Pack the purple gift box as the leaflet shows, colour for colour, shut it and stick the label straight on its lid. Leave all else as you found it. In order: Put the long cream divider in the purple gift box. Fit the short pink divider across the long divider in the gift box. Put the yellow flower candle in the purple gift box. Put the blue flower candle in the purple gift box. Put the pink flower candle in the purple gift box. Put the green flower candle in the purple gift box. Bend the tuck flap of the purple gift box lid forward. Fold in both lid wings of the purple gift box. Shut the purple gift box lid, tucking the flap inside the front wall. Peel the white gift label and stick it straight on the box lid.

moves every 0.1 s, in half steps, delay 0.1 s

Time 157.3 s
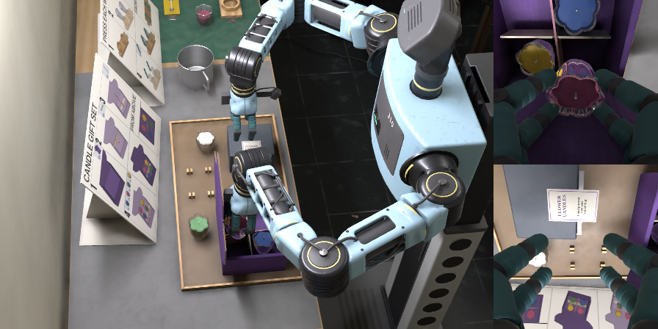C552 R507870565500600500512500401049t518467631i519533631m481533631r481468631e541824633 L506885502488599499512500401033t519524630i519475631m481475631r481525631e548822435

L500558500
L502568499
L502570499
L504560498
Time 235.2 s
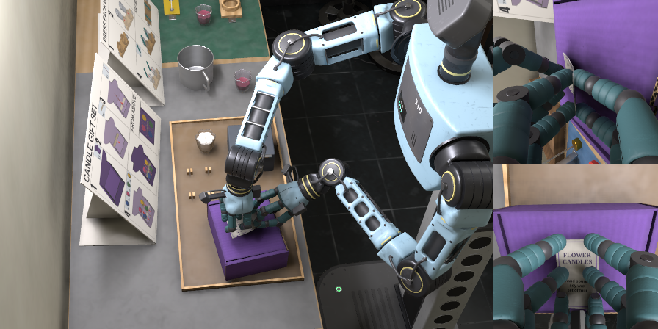C552 R503892507492600497474501596014t519485631i519514631m481514631r481486631e537819577 L517892511419555479553584514000t519503630i519492631m481494631r481506630e609870463

R505520502t500501500i500497499m500498499r500502499 L503502501
Rt500504499i500494498m500494498r500506498
Rt500504499i500494498m500494498r500506498
Ri500494498
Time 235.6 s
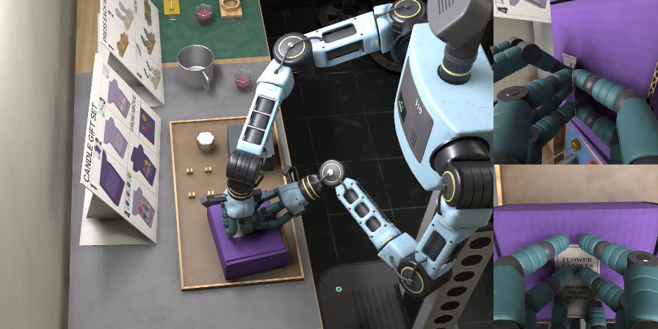C552 R504894507492600497474501596004t519488630i519509629m481509629r481491629e537821577 L517892511419555479553584514000t519503630i519492631m481494631r481506630e609870463

Rt500498501i500505502m500506502r500495502
Rt500496502m500507503r500493503
hold
Rm500507503
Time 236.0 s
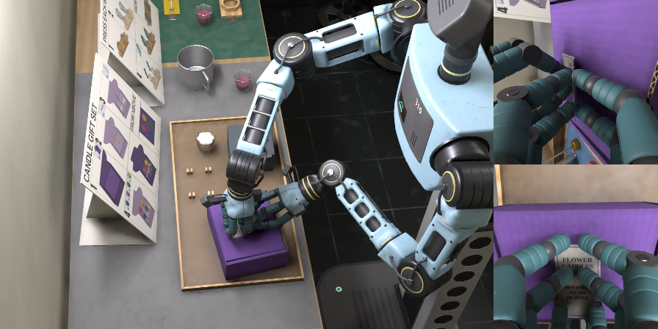C552 R504894507492600497474501596009t519486631i519512630m481510629r481488631e537821577 L517892511419555479553584514000t519503630i519492631m481494631r481506630e609870463

R503504501
R501508502m500507502
R501512502m500508502
R501512502i500501500m500508502
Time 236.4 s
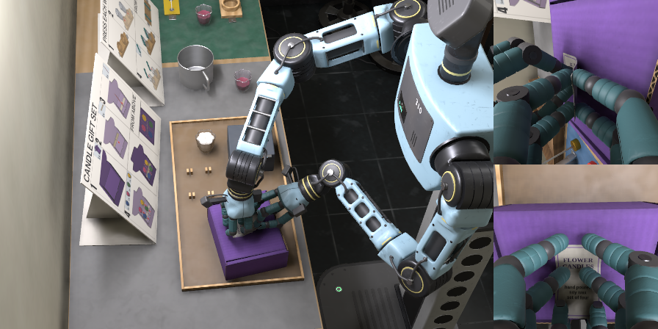C552 R503894507492600497474501597011t519486631i519513631m481513631r481487631e538821576 L518892511419555479553584514000t519503630i519492631m481494631r481506630e609870463

hold
R503510501m500506502
Rr500498501
hold
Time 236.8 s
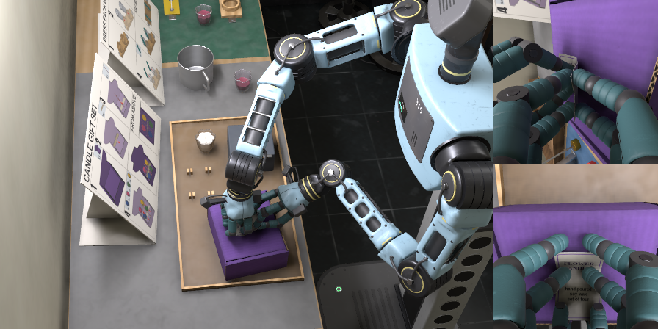C552 R504895506493600497474501596012t519486631i519514631m481514630r481488630e538821576 L518892511419555479553584514000t519503630i519492631m481494631r481506630e609870463

R502510504r500497501
Rm500505503
Rr500496502
hold
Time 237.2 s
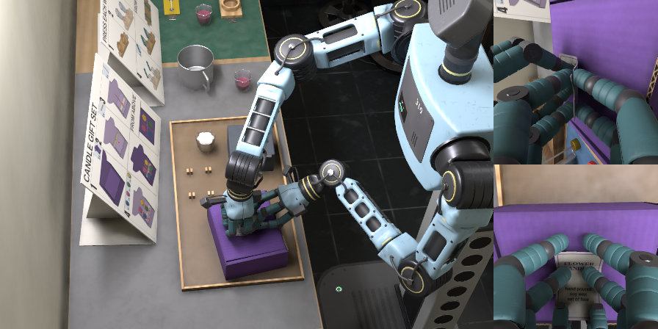C552 R504895507493600497474501596012t519486631i519514631m481514631r481487630e538821576 L518892511419555479553584514000t519503630i519492631m481494631r481506630e609870463

R501512502m500506503r500496502 Lt500496498i500508496m500509496r500493497
Lt500499500i500499500m500501500r500501500
Rr500496502 Lt500502500i500498500m500498500r500502500
Lt500504500i500496500m500496500r500504500
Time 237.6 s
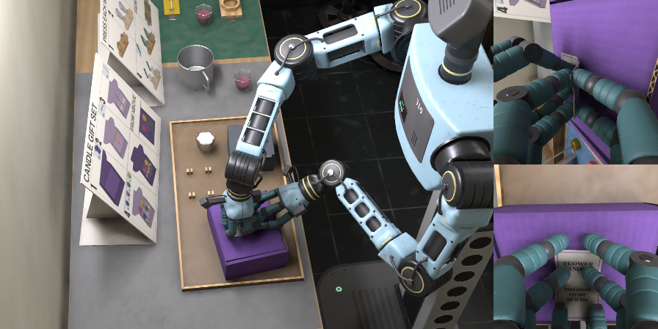C552 R503895507493600497474501596012t519486631i519514631m481514631r481487631e538821576 L518892511419555479553584514000t519505631i519490631m481493631r481507630e609870463

R504512503r500496502 Lt500511499i500492499m500491499r500509500
Lt500511500i500493500r500510500
R503512501 Lt500510499i500497500m500494500r500510500
Rm500506502 Lt500506500r500507500
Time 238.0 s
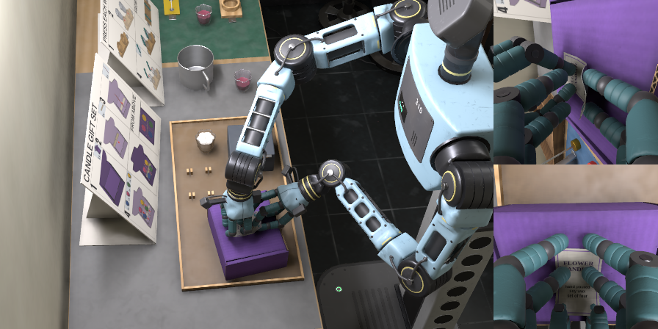C552 R504895507493600497474501596012t519486631i519514631m481514631r481487631e538821576 L517892511419555479553584514017t519517631i519484631m481486631r481518631e609870463

R501512502r500495501 L505498502t500502500m500501500r500501500
L511498504t500494499i500505498m500506498r500492498
R501512502 L516498505t500489497i500511496m500512495r500484495
R501512502499500503500r500495502 L523498506t500486495i500514494m500515493r500480493
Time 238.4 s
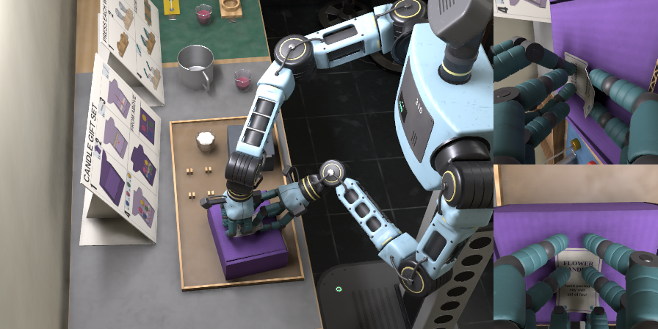C552 R504895507493600498473500596012t519486631i519514631m481514631r481486631e538821576 L518893511419554479553584514013t519517631i519488629m481490629r481518631e609870463

Rm500507503 L530496510t500489496m500511495r500483494
L537492511t500494498i500502500m500503500r500490497
Rr500495502 L546490515t500501501i500490504m500491504r500501500
L558488518m500491504
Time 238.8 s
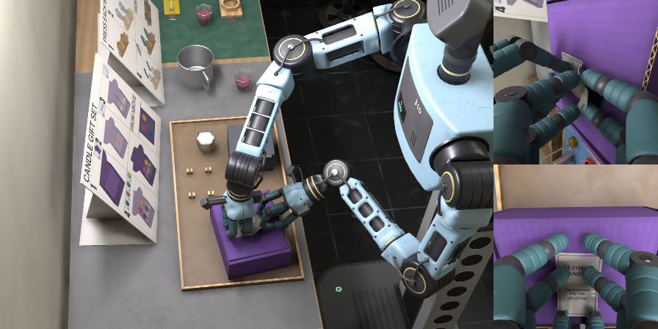C552 R504895506493600498473500596012t519486631i519514631m481514631r481486631e538821576 L522893512419555479553584514003t519513631i519494627m481496627r481514631e612871463

L563490518t500501500i500491503e525502496
L561490519i500495502r500498499
R496512502 L547492514
hold
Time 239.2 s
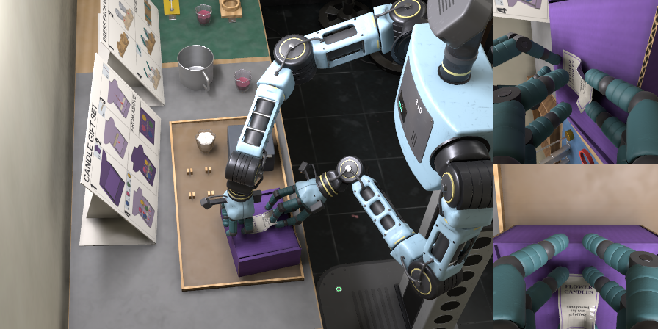C552 R504895507493600498473500596012t519486631i519514631m481515631r481485631e538821576 L531891515419554479553584514013t519515631i519486631m481488630r481516632e616871462

hold
L500500500
R498514501
Rr500497502
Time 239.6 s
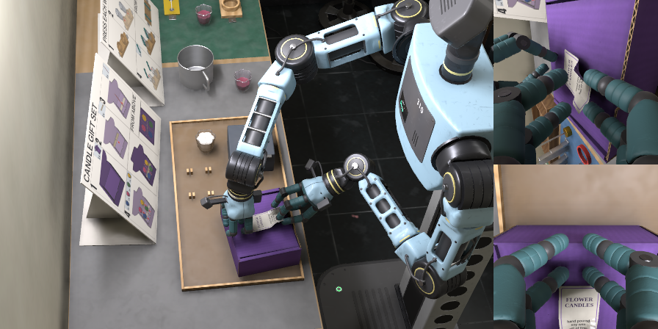C552 R504895507493600498473500596012t519486631i519514631m481515631r481485631e538821575 L532891515419555479553584514013t519515631i519485631m481488630r481515631e616871462

hold
hold
L497502499
Rm500505502
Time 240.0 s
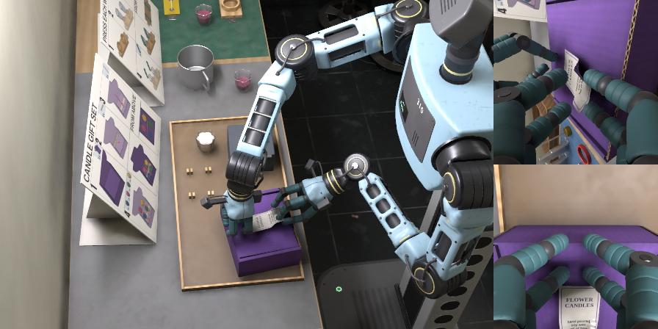C552 R504895507493600498473501596012t519486631i519514631m481515631r481486631e538821575 L532891515419555479553584514013t519515631i519485631m481488630r481515631e616871462

L497502499
hold
Rm500504502r500497501
hold
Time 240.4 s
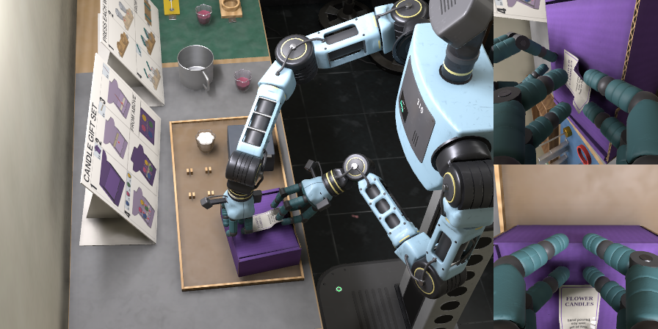C552 R504895507493600497473501596012t519486631i519514631m481515631r481486631e538821575 L532892515419555479553584514013t519515631i519485631m481488630r481515631e616871462

hold
hold
R498504501 L493496499
R501496502m500504502 L487494497
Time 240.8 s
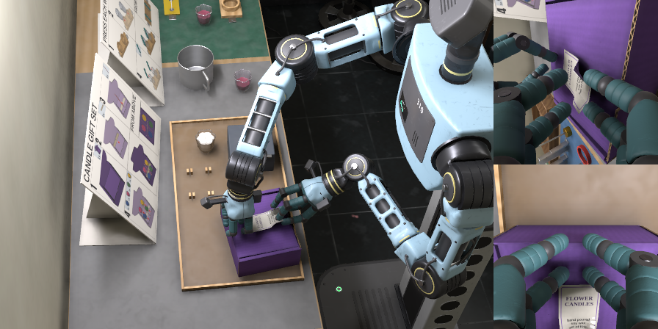C552 R504895507493600498473500596012t519486631i519514631m481515631r481485631e538821575 L532891515419555479553584514013t519515631i519485631m481488630r481515631e616871462

R506486504 L481494494
R514480506500500500500 L479498495
R530482512501500497500m500501500r500501499 L487504496
R541490515503500496500m500497499r500502499 L495508498
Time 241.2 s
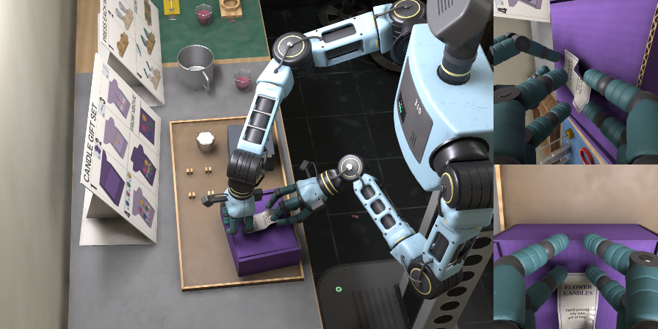C552 R505893507493600498473500596012t519486631i519514631m481518633r481483632e537820578 L528891514419555479553584514013t519515631i519485631m481488630r481515631e614871462

R541502515503500496500m500496498 L500508500
R536512513503500496500
R525518510
R516520505
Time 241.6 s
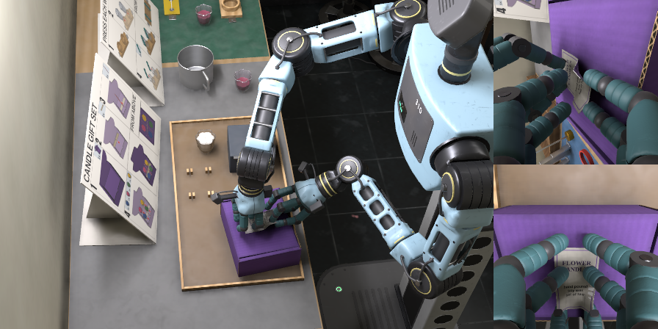C552 R511894510495600499474500596012t519486631i519514631m481514631r481485631e537821581 L528892514419555479553584514013t519515631i519485631m481488630r481515631e614871462

Rr500501500
R504508500
L503500501
hold
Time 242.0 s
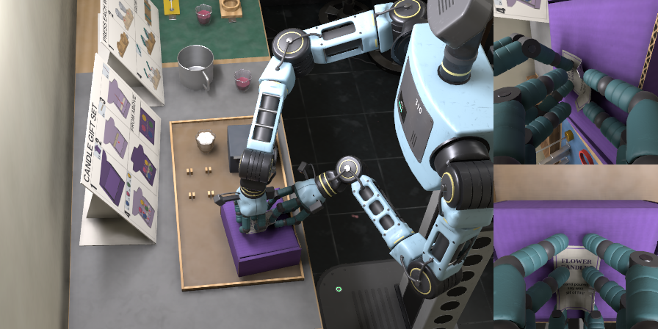C552 R512895510495600499474500596012t519486631i519514631m481514631r481486631e537821581 L528892514419555479553584514013t519515631i519485631m481488630r481515631e614871462

hold
hold
hold
L504498503
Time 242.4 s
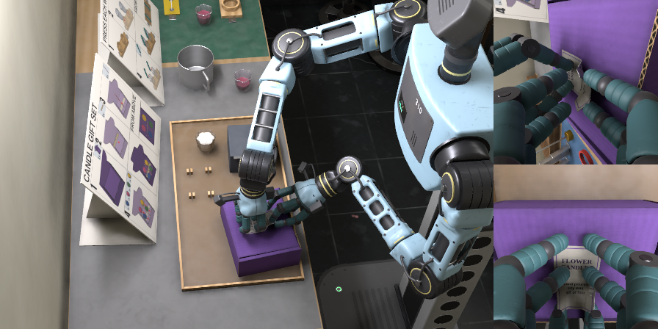C552 R512895510495600499474500596012t519486631i519514631m481514631r481486631e537821581 L528892514419555479553584514013t519515631i519485631m481488630r481515631e614871462

hold
hold
R505494502501500497500m500499500
R505484502502502495500
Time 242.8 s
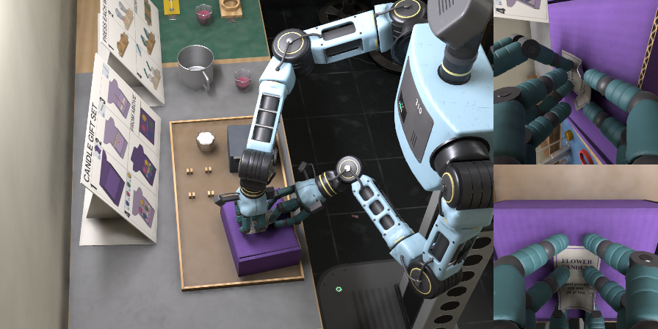C552 R512895510496600499474500596012t519486631i519514631m481514631r481486631e537821581 L528892514419555479553584514014t519515631i519485631m481488630r481515631e614871463

R504482500 L504498503500496500500
L502498504500492500500r500501500
hold
Lr500501500
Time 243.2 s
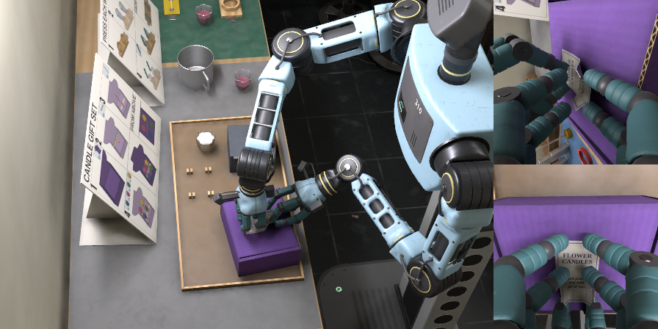C552 R513893510498600500475500597012t519486631i519514631m481514631r481486631e537820581 L528892514420555477553584515014t519515631i519485631m481488630r481515631e614871464

R501504502
R501510502 Lr500501500
R501512502
hold
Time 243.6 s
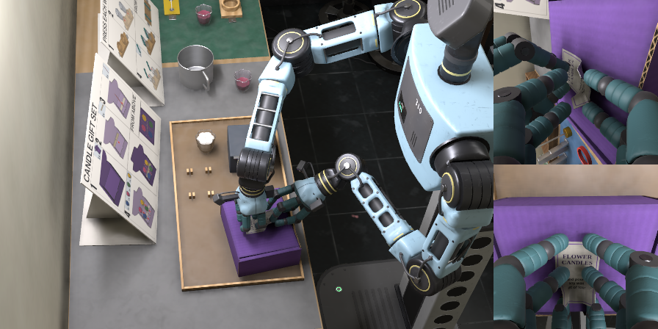C552 R512894510498600500474500597012t519486631i519514631m481514631r481486631e537821580 L528892514420555476552584515014t519515631i519485631m481488630r481515631e614871465

hold
R503500501
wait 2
R503502501
R501508502
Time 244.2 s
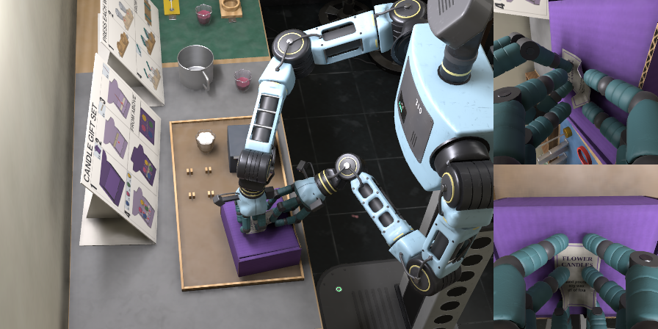C552 R512895510498600500474500597012t519486631i519514631m481514631r481486631e537821580 L528892514420555476553584515014t519515631i519485631m481488630r481515631e614871465

R501512502
R501516502
R501518502m500501500 L504498503m500497500
R501520502
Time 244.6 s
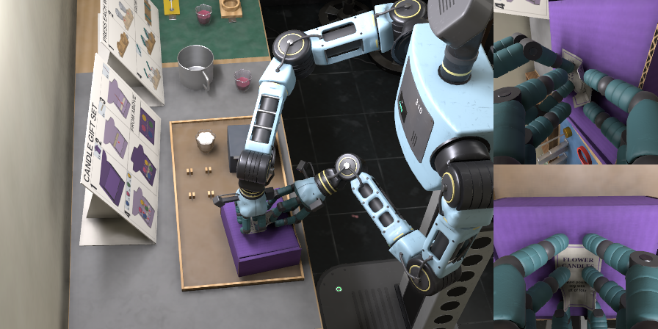C552 R513895509498600500474500597012t519486631i519514631m481514631r481487631e537822580 L528892514420555476552584515014t519515631i519485631m481488630r481516631e614871465

hold
Rr500499501
Rm500500501 Lr500499500
Rr500498501 Li500501499m500501500
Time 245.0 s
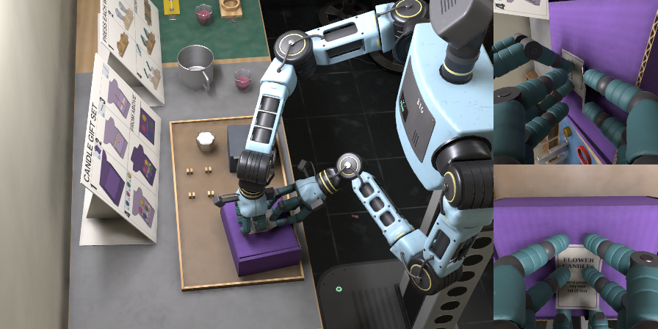C552 R513895509498600499474500597012t519487631i519514631m481514630r481487630e537822580 L528892515420555476552584515013t519515631i519485631m481485630r481515631e614871465

Ri500499501 Lr500498499
Rt500499501
hold
Ri500500501 Lm500501500
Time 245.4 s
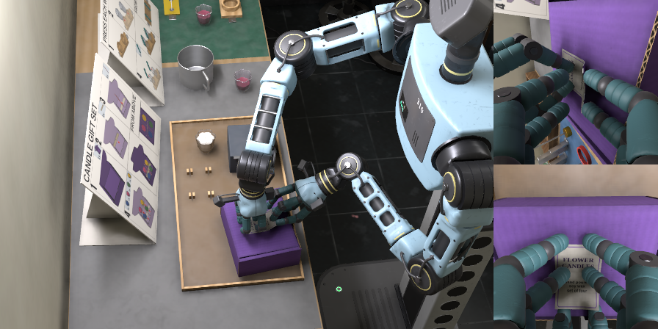C552 R513895509498600500474500597012t519486631i519514631m481514631r481486630e537822580 L528892515420555476552584515012t519515631i519486630m481486630r481514630e614871465

Rr500498502 Lt500499500i500501500
R501522502m500501502 L503500501m500501500
L507500501
L513500503
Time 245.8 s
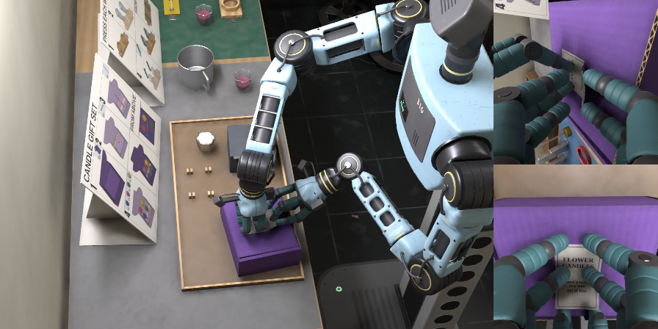C552 R513895509498600500474500597012t519486631i519514631m481514631r481486631e537822580 L529892515420555476552584515011t519514631i519487630m481487630r481514630e614871465

L513502503t500502501i500498501m500497501r500502501
L513500503
Rr500497501 L513500503
L513500503m500499500
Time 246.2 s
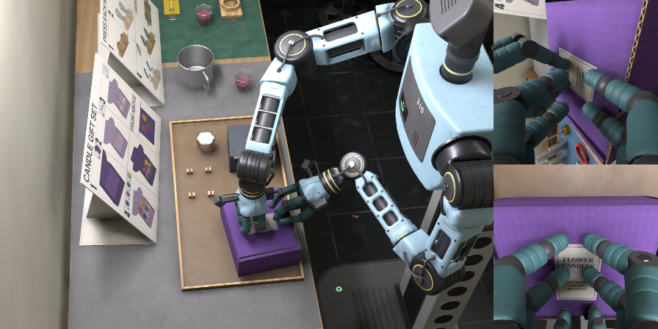C552 R512895509498600500474500597011t519486631i519514631m481513631r481486631e537822579 L531892515420555476552584515014t519515631i519486631m481485631r481515631e616871465

Rt500499500 L513500504
Ri500501500m500502501 L513500504i500499500
R501522502 L513500504
L514500502
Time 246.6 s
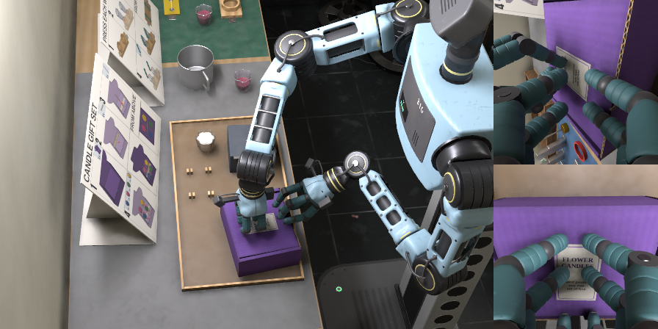C552 R512895510498600500474500597012t519486631i519514631m481513631r481486631e537822579 L534892516420555476552584515015t519516632i519485631m481485631r481515631e617871465

Rr500497502 L514500502
L513500503
L513500503
Rm500503502 L513498504
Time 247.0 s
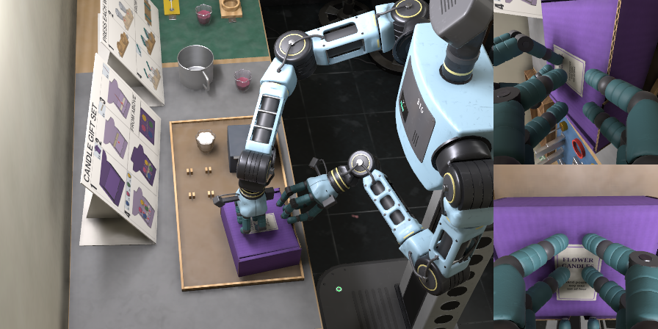C552 R512895509498600500474500597012t519486631i519514631m481513631r481486631e537822579 L536892517420555476552584515015t519516632i519484631m481485631r481515631e619871465

L515498504
L515498504
Rt500499501 L513500503
L510500502
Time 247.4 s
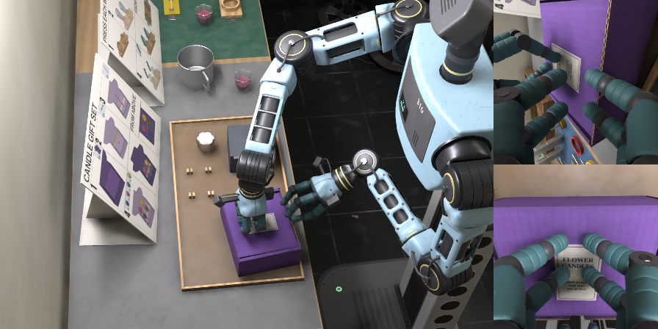C552 R512895509498600500474500597012t519486631i519514631m481514631r481486631e537822579 L539892517420555476552584515015t519516632i519484631m481485631r481515631e620871465

Ri500502501
Rr500496502
Rm500503502
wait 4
L496502500
Rm500504502r500495503
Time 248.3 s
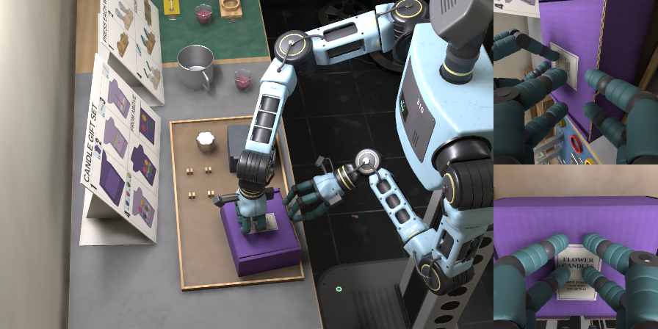C552 R513895509498600500474500597012t519486631i519514631m481514631r481487631e537822580 L539892518420555476552584515015t519516632i519484631m481485631r481515631e620871465

Rt499498501
hold
hold
R502520504499500503500r500494502
R502514504498500510500t500498501
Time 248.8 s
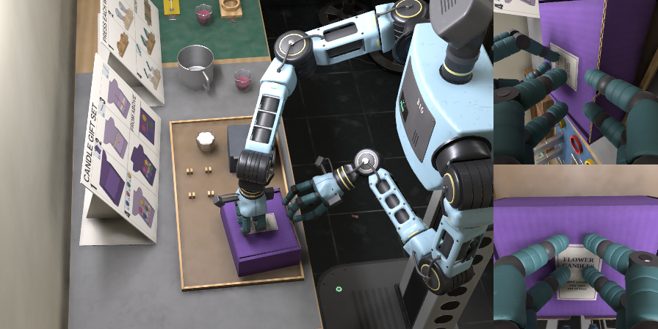C552 R513895509498600499474500597012t518486631i519514631m481514631r481487631e537822580 L539892518420555476552584515015t519516632i519484631m481485631r481515631e620871465

R502510504498500514500
R504508503497500513500i500501500
R501508502t500500499i500499499
R491508500t500501499
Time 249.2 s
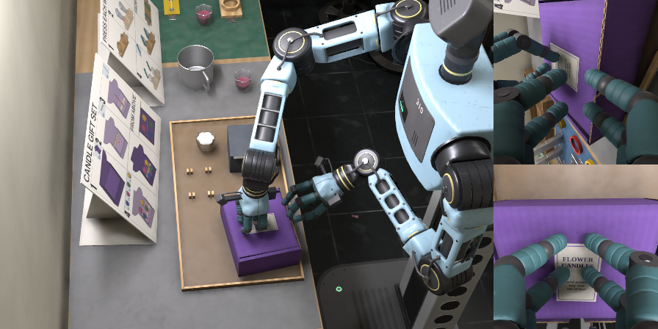C552 R513895510493600498474500597015t518485632i519515631m481513631r481486631e537821582 L539892518420555476552584515015t519516632i519484631m481485631r481515631e620871465

R479506497m500505502
R470506495
R470504495r500495502
R486506498 L499502498
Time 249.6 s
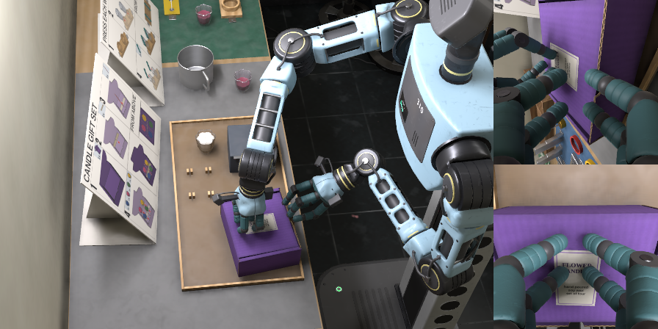C552 R509895509493600498474500597013t518485631i519514631m481514632r481485632e537821580 L539892518420555476552584515015t519516632i519484631m481485631r481515631e620871465

R506506504m500504501
R526508507r500497501
R541508511
R549508513r500498501
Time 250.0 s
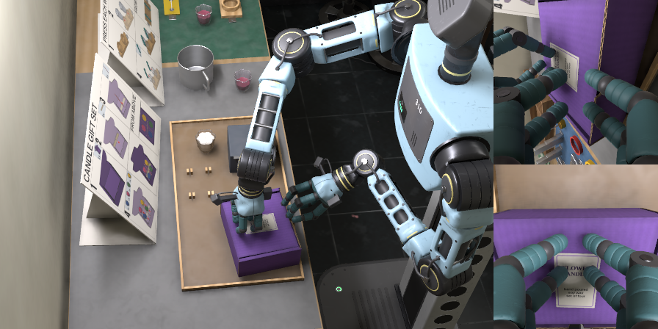C552 R511895509492600498474500597013t518485631i519514631m481516632r481484632e537821582 L538892517420555476553584516015t519516632i519484631m481485631r481515631e620871465

R552510514m500502500
R551510513m500501500r500499500
R551510513
R546510511m500499500
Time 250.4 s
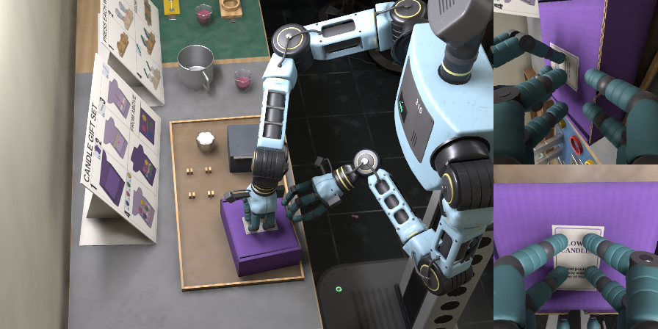C552 R519895511492600498474500597013t518485631i519514631m481516631r481485631e536821585 L539892517420555476552584516015t519516632i519484631m481485631r481515631e620871465

R538510510
R526508507r500499501
R515508504
hold
